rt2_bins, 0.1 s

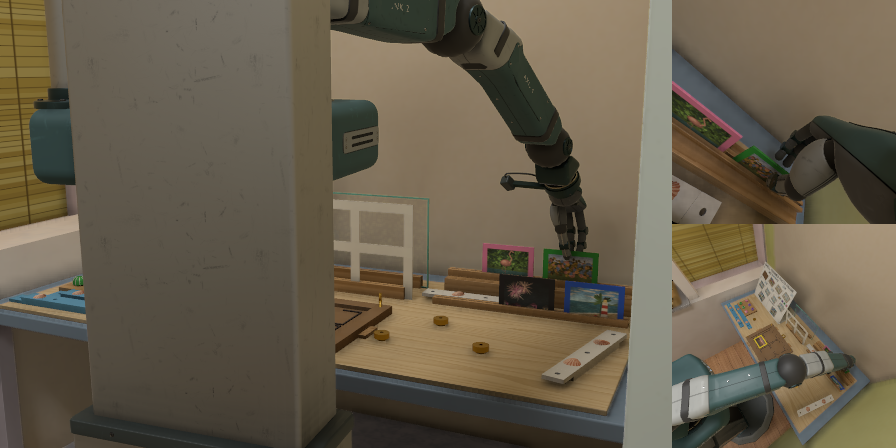R 762 -267 917, -3 -11 -99, 97 -23 0, 22, tips 15 29 124, 21 65 125, 4 65 125. Base. Camera -751 -404 1259, 91 37 -19, 37 -93 -1

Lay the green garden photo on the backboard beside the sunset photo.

0 128 128 128 128 128 128 218 128 130 128 128 126 128 128 126 128 128 128 128
